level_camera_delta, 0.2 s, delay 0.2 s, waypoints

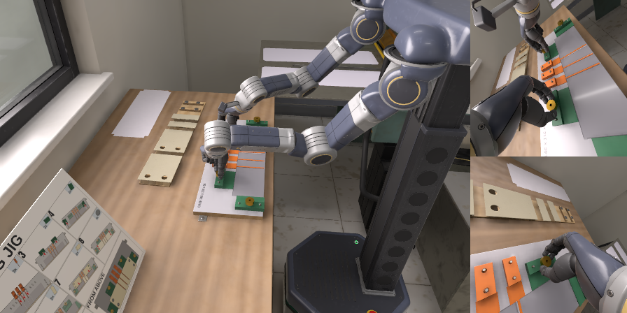R -20 710 1096, 0 100 0, -62 0 78, 20, tips 16 29 125, 24 63 126, 6 64 126, -10 43 56, -22 41 51. L -42 708 871, 0 100 0, 14 0 -99, 20, tips 15 -28 124, 24 -64 126, 5 -63 126, -10 -43 56, -22 -41 51. Base. Camera 1578, 0 60 80, 100 -1 0

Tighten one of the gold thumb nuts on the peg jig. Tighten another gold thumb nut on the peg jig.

R500490500500449500507t500496500i500503500m500504500r500499501l501499501 L501491500500445500507t501503500i500496499m500496499r500500500l500500500 B500500500
